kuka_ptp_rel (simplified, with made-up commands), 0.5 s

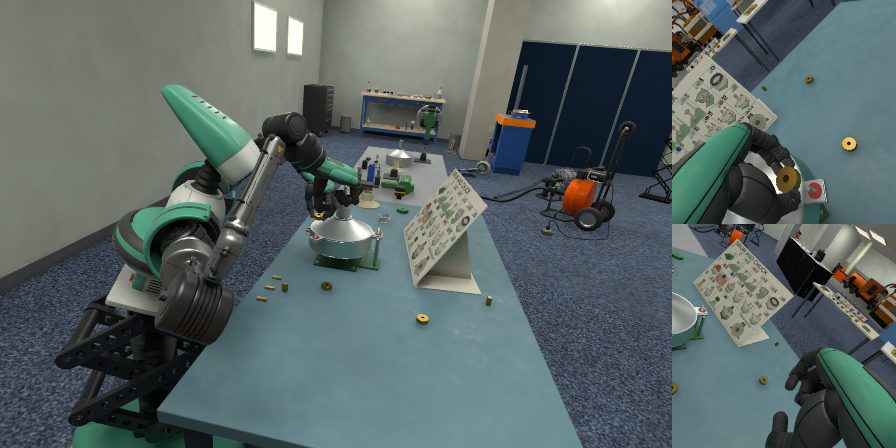R joints 142 85 -61 116 106 -97 29, 421 -306 316, 14 13 -98, 97 20 16, 15, tips 17 26 106, 17 68 107, 7 43 74, -10 40 66, -21 39 59. L joints 138 42 -80 123 93 -78 53, 448 10 186, 1 0 -100, -83 55 -1, 22, tips 15 -28 124, 23 -65 125, 6 -65 125, -10 -43 56, -22 -42 51. Torso joints 81. Base. Camera 218 -1064 598, 24 90 -37, 97 -22 8

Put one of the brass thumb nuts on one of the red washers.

R: PTP_REL {A1 0.04, A2 -0.10, A3 0.02, A4 0.04, A5 -0.02, A6 -0.05, A7 0.12}
R: GRIP(15.2)
L: PTP_REL {A1 -1.31, A2 1.42, A3 -0.23, A4 2.04, A5 -0.73, A6 1.22, A7 1.03}
L: GRIP(7.3)
